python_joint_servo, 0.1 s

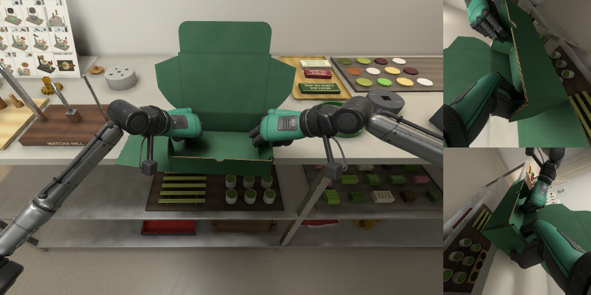R joints 55 58 -60 111 77 -42 -48, 515 -119 895, 47 4 -88, 11 99 10, 15, tips 16 33 122, 23 64 124, 6 63 125, -10 41 61, -21 40 56. L joints 34 31 -33 105 46 -61 -49, 557 93 870, 51 10 -85, -23 97 -3, 0, tips 7 -33 124, 20 -44 123, 7 -45 121, -10 -44 55, -22 -41 51. Torso joints 252. Base. Head 0 41. Camera 131 0 1303, 67 0 -74, 0 -100 0
right.servo_j([0.961, 1.011, -1.042, 1.943, 1.348, -0.737, -0.842])
right.gripper.move(0.015)
right.move_thumb(0.016, 0.033, 0.122)
right.move_index(0.023, 0.064, 0.124)
right.move_middle(0.006, 0.063, 0.125)
right.move_ring(-0.010, 0.041, 0.061)
right.move_little(-0.021, 0.040, 0.056)
left.servo_j([0.602, 0.541, -0.577, 1.825, 0.809, -1.068, -0.856])
left.gripper.move(0.000)
left.move_thumb(0.007, -0.033, 0.124)
left.move_index(0.020, -0.044, 0.123)
left.move_middle(0.007, -0.045, 0.121)
left.move_ring(-0.010, -0.044, 0.055)
left.move_little(-0.022, -0.041, 0.051)
torso.move(0.252)
base.move(0.000, 0.000, 0.000)
head.move(-0.001, 0.722)

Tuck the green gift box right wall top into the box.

right.servo_j([0.954, 1.015, -1.026, 1.912, 1.467, -0.728, -0.981])
right.gripper.move(0.003)
right.move_thumb(0.016, 0.039, 0.121)
right.move_index(0.022, 0.058, 0.123)
right.move_middle(0.006, 0.055, 0.122)
right.move_little(-0.021, 0.040, 0.055)
left.servo_j([0.596, 0.535, -0.581, 1.791, 0.835, -1.053, -0.879])
left.move_thumb(0.019, -0.067, 0.110)
left.move_index(0.019, -0.034, 0.118)
left.move_middle(0.005, -0.037, 0.117)
left.move_little(-0.021, -0.041, 0.052)
